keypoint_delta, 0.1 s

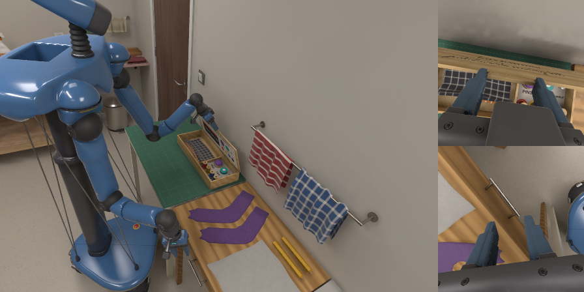R -54 1016 592, 26 97 1, -97 26 -3, 40. L 48 838 1320, 47 84 27, 50 0 -87, 70. Base. Camera 1108, 6 60 80, 99 -10 0

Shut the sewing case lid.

R500500500 L476513486502494513512495495 B500500500
